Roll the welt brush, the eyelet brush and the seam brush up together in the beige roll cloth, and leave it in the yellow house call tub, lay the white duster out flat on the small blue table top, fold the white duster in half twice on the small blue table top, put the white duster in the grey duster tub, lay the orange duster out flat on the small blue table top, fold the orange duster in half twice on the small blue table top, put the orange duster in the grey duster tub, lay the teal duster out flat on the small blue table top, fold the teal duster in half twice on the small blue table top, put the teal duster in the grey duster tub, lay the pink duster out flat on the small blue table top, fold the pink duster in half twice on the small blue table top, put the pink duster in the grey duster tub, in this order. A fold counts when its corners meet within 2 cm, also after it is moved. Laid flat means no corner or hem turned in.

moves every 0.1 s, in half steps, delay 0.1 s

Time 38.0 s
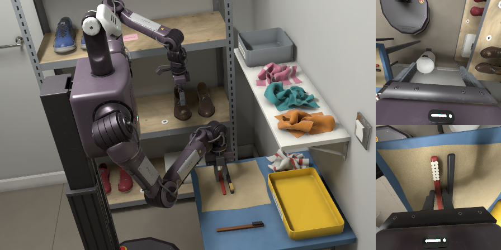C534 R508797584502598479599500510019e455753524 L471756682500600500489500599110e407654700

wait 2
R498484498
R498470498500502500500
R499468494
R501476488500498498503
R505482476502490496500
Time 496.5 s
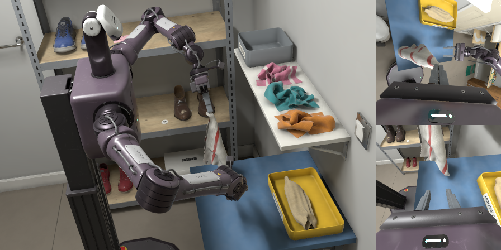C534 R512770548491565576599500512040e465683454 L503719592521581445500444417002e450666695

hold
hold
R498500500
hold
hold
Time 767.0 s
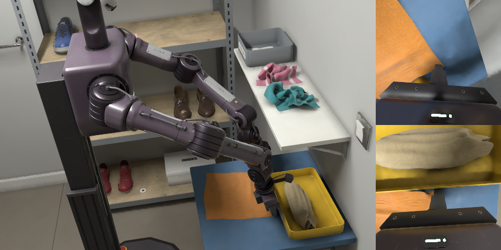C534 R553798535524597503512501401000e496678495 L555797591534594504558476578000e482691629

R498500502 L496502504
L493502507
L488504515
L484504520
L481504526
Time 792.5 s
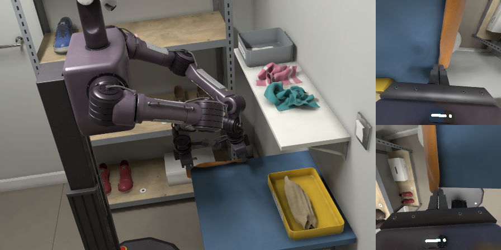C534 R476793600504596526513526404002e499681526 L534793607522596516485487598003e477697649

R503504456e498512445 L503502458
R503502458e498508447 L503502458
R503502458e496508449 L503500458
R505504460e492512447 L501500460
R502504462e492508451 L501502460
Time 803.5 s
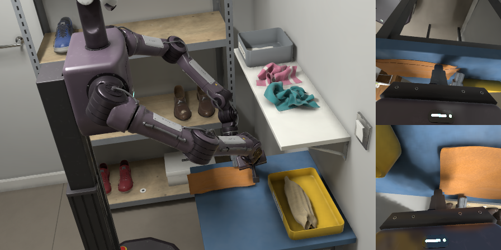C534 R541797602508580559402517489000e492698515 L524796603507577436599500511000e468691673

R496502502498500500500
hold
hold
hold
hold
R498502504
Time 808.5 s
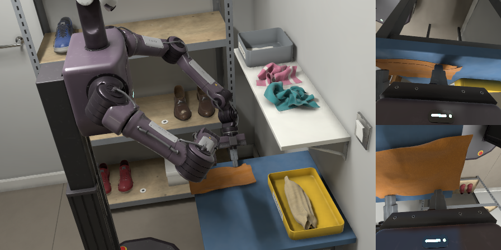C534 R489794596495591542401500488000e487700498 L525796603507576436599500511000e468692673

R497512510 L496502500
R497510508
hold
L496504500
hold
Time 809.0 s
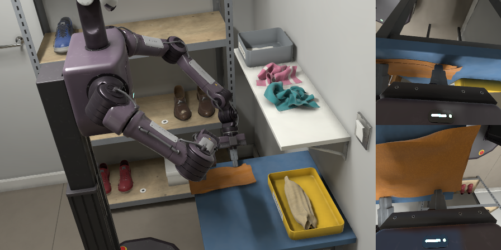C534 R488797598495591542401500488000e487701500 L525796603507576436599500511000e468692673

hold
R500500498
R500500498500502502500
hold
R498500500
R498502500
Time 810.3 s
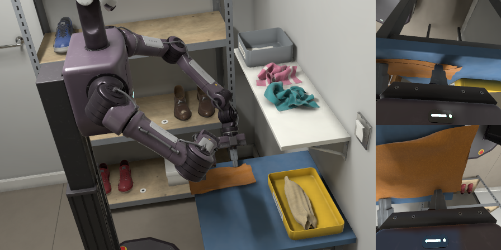C534 R488797598495591542401500489000e486702500 L525796603507576436599500511000e468692673

R486502496
R486502496
R486502496
R486502496
hold
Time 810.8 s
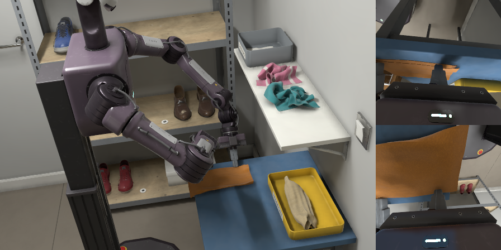C534 R485797598495591542401500489000e486702499 L524796603507576436599500511000e468692673

hold
hold
hold
R497490494 L496494504
R496478485500498500510 L495484509502500500510
R498470480500498498506 L497472512500498500506
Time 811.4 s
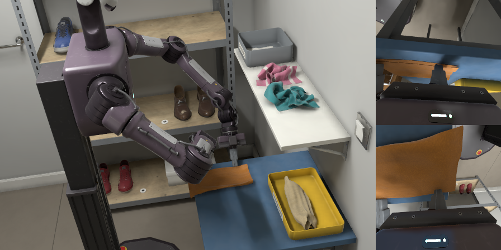C534 R485795596495591542401500488000e486701497 L524795604507577436599500511000e467691675

R497468473500500496510 L493466511502498498510
R490472463499500488500 L483468510507500493500
R488478452501500476516 L475470507512500487508
R486480450502500468500 L465472506514498482500
R484482450502500466520e474484445 L461476503516498480512
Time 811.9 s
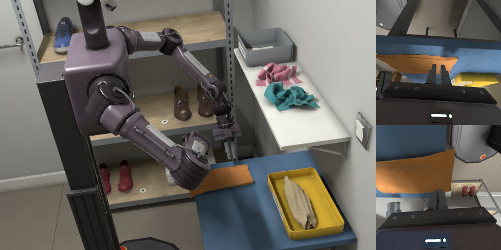C534 R483788586510590542402516488015e482697484 L519787607515580443599490513016e461685684

R483486454502500464500e474484451 L460478501517498478500
R485488456502502464506e473490459 L460482501517498478506
R486490462502502466500 L460486501515498478500
R488490468502502466505e478510483 L458488499513498477505
R491492473502502466500e476526495 L452494496513498473500
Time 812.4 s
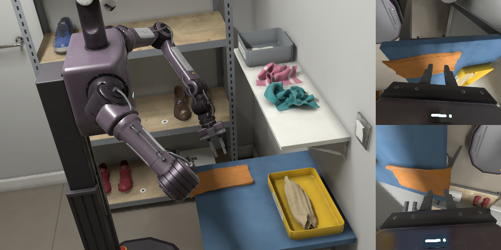C534 R479785574538582543412547489033e475696474 L508782607534583456594468512033e452682692

R491496477502502468504e473540507 L443498491512498469504
R492498483502502468500e468548512 L433502486510496467500e471524507
R494500485502502470504e462550514 L429506484510496467504e476538497
R496506485503502472500e458546511 L426510481510496467500e465564486
R497508488503502472504e457542509 L426512479510494465503e451588472
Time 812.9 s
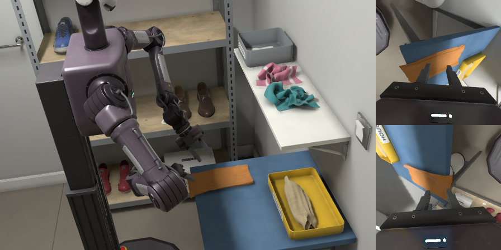C534 R477785569559568544428569491041e466708476 L490783604559573465580440509041e443691693

R495508489503502474500e453540509 L430514478510494465500e455598456
R495510491503502476503e453536509 L434516480508494463504
R495514493503502474500e452536512 L444516481508494463500e455592434
R495514495503502474503e450536516 L454516480508494463500e437582436
R492518497503502472500e447536522 L468522484506496462500e433568438
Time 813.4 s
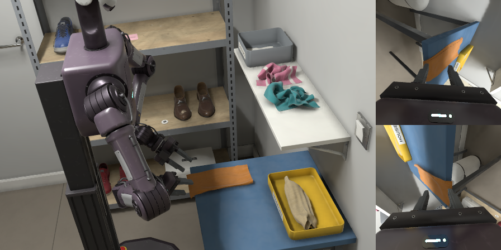C534 R475788567574550544446584494051e452718479 L473788598581553475556417507048e429716678

R490524499502500468500e442538529 L477526487506498462504e437556438
R490532503504500466500e433542540 L485534490504498462500e439550434
R489542505504500466503e423544553 L489542491504500464500e436546424
R489544505504500468500e422540563 L493542493504500468500e441538421
R489542505503500472500e430532568 L493540495503500474500e451530420
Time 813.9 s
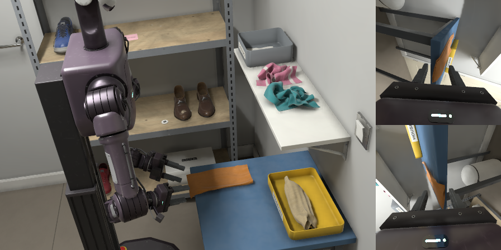C534 R473798568586523545475597497054e433729492 L469798595595523477524403503052e412729659

R492528501502500484500e454520549 L494526497502500484500e470518444
R496510500 L496510500
hold
R500500500498500500500
hold
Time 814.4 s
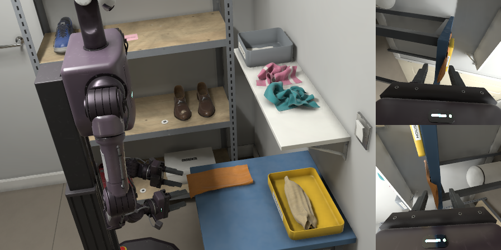C534 R472802568588517545482598498054e428731498 L469801595596517477518402502052e408731652

R498500500 L500500500
hold
hold
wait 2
R510498503 L508498501
R519496506500500500497 L520496502e501498506
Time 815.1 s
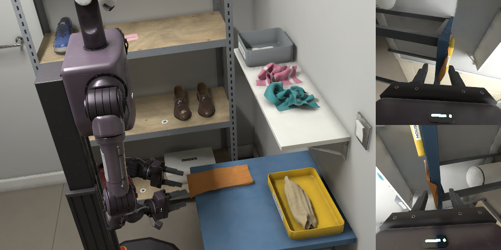C534 R472802568587517545482598498054e428731498 L469802595596517477518402502052e409731652

R531496508500502500500e500498496 L532496502e501498510
R535496508e497500494 L534496502500502498496e501498510
R525496507e499500494 L526494503e499498508
R514496504e498498496 L512496501500500500489e497498506
R504496500500500500491e495498495 L502496498e494498503
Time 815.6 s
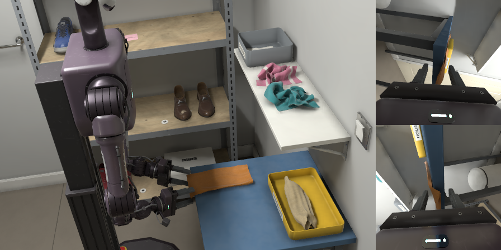C534 R480801570588517545482598498051e428731497 L477800596596516477517401502052e409730654

R498494500500500500484e491500495 L498494500500500500483e489498505
R496492500e491498493 L496494500e489498505
R496494500500500500494e491498493 L494494499500500500494e489498505
R496494500e491498495 L496494500e489498505
R496494500500500498492e491498493 L498494500500500500492e489498505
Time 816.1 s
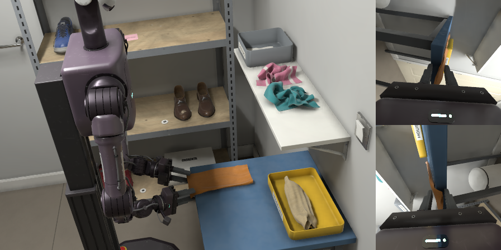C534 R480800570588517544482598498029e426730495 L476799595596516477517401502029e406730655

R496494500e491498493 L498494500e489498505
R498492500500500500493e493496493 L496492500500500500493e491496505
Re493496493 Le496496504
R498496500 L500496500
hold
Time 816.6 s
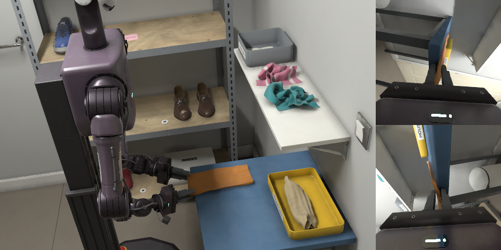C534 R480798570588516545483598498014e424730493 L476798595596516477517402502014e404729657

hold
R500500500500500500486 L498500500500500500486
R500498500 L500498500
hold
hold
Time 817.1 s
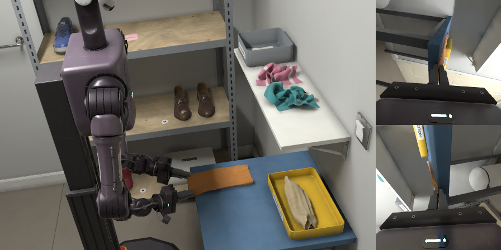C534 R480798570588517545483598498002e424729493 L477797595596516477517402502002e404729657

hold
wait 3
R504492500499500506500 L504492502499500506500
R510484501498500514500 L510484503498500514500
R520474502499500524500 L518474502497500524500
R528466503498500530500 L522470503496500530500
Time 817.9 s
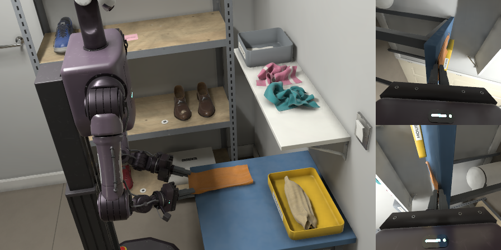C534 R481795570585528544471596497002e427726486 L479794596594526477528404503002e406726665

R534462504496500530500 L526468503496502532500
R528468503496498532500 L528468503496502534500
R528470505496498530500 L528470505496500532500
R528472505497500528500 L528472505496500530500
R530474506496500530500 L530474506495500528500
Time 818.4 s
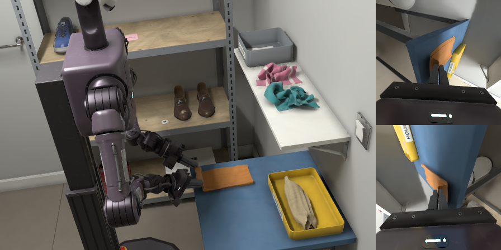C534 R490786572574552543445583494002e436718474 L487786597582552475555417506002e411717679

R534476506496500530500 L534476504495500528500
R536482506497500528500 L536482504497500528500
R538488506499498528500 L538488506496502530500
R539490509498498530500 L538492506496502530500
R541494507496500530500 L539494507496500530500
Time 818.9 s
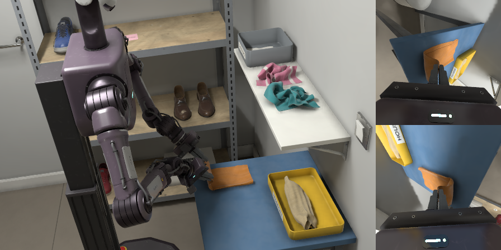C534 R501782574557571542425565491002e445713470 L497782599565571473575435509002e419711686

R541496509496500530500 L541496507496500530500
R541498509496498530500 L541498507496502530500e545502491
R542502505494498530500 L541502509497502528500e551508480
R542506505494500530500 L541506509497500528500
R541512507497500528500 L539512507496500530500
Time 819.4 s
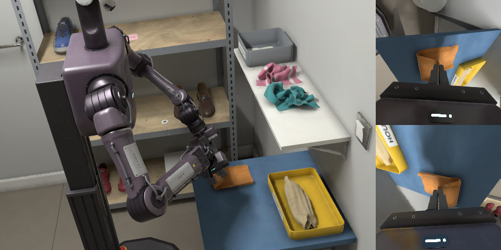C534 R514782576536585539410542490002e455716478 L510782601544585470590457511002e431712682

R539518507497498528500 L539518507499500528500
R539522507497498526500 L538522506499500526500
R540524505497500524500 L538524504497502526500
R542528505497500524500 L540528505497502526500
R543532507497500524500 L539532507497500524500
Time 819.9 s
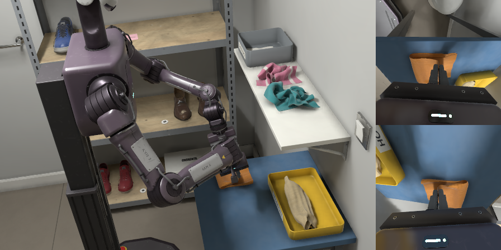C534 R526789577514592537402519489002e468717494 L522789603521592468598481511002e447714670

R538530506496500520500 L536530506498500518500
R526524503496500514500 L526524503498500514500
R512512501499500508500 L512514501501500508500
R500502500
hold
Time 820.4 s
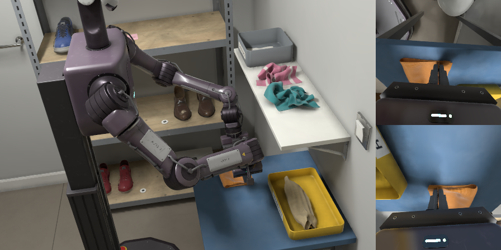C534 R533794579502594535401507488002e476715505 L529794604511594467599493511002e457713662

hold
hold
R506502499 L510502501
R512504501498500500510 L518502500498500502510
R508502501498500500505 L512502499500500502505
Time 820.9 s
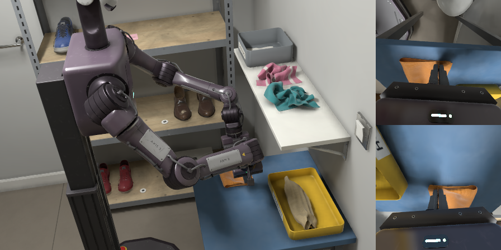C534 R534795579503594535401507488002e476715506 L531795604510594466599493511002e458713661

R502500500500500500507 L504500500500500500507
R500498498 L500500502500500498500
R500496500500500498500 L500498500
R502498500500500496507 L502498500500500496500
R502500498500500496509 L504498500500500496509
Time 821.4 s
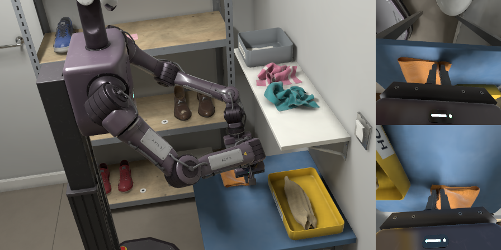C534 R535795579504594535401509488013e477714506 L532795604512593467599492511009e459712660

R504498500 L504498500500500496500
R506496501500500496500 L506496499
R508496501 L508498501500500496500
R508498501500500496500 L510498501501500494500
R512498503501500492500 L512498501501500494500
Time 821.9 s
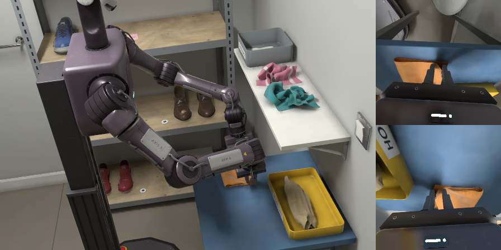C534 R538795579507593535401512488018e477714506 L535795604515593467599488511018e459712661

R514496502501500492504 L514496502501500492504
R510490497501500490500 L512490503501500490500
R509482495502500486508 L505482507501498488508
R503470490502500486500 L503466510502500486500
R503458488502500486500 L501458512502500486500
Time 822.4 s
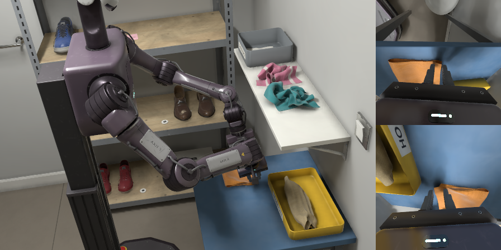C534 R541791578517592536403522489026e475715501 L538791606524592468597478511026e456712665

R501470492 L499472510501500490500
hold
hold
hold
hold
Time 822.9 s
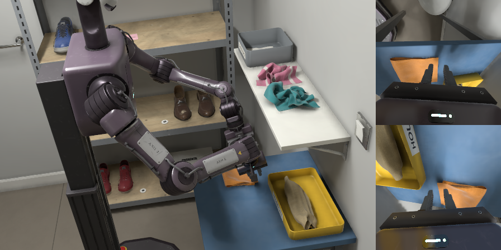C534 R542788577520591537404525489026e474714499 L538788607528591469596474511026e454712667

hold
hold
hold
hold
R493498505500500500508 L492496513498508500500
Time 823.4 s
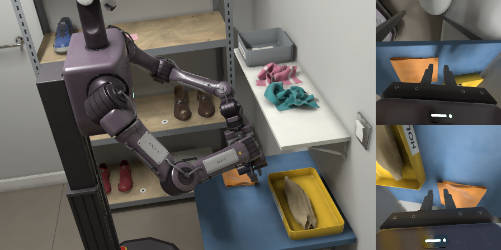C534 R541788577520591537404525489026e474714499 L538787607528591469596474511026e454712667

R489498511502498502515 L486494531494516497503
R482500518501498506500 L480490548493524495500
R479498524501500508520 L473490557491532495500
R479498526501500508500 L473490561489534495500
R479500526501500508510 L473490557489534495500
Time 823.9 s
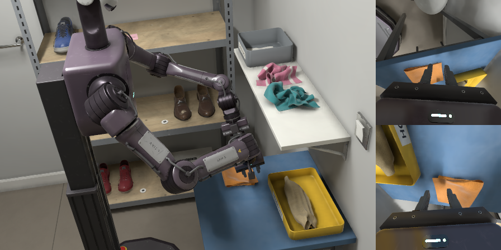C534 R537788583515591538403520488046e475715502 L532785620522587456595470490029e449708677

R477500523501500508500 L474490549489534495500
R477500525501500508504 L473492543489534493503
R477500527503498510500 L472494533489532489500
R476502531505498511500 L469498523488530486503
R476504531505500513500 L470504515488528484500
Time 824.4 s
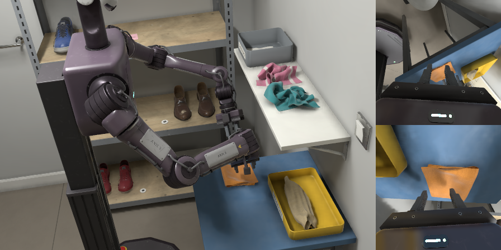C534 R531788591506592540401512488057e476716508 L525784631513579441584459465035e447703683

R476506533505500513505 L473506511488526480500
R478508532505500511500 L473508507487524476500
R481510528505500511500 L471510505487522474505
R485510520503500508500 L471510503485522474500
R488510513502500504500 L474510499483520476500
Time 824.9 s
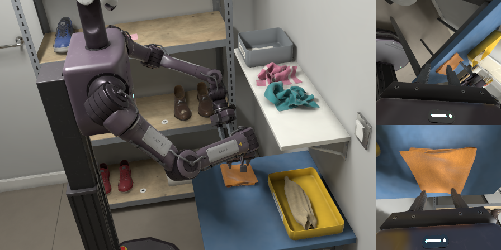C534 R526791599496590543401502488062e477716516 L518787634514568428563438454040e442703686

R493510505502500502500 L474512497483520476500
R496512502502500502503 L472514495481520478503
R496512500500500500500 L474514495479518477500
R496512498 L475514493479518477500
R498510498 L476512495482516482500
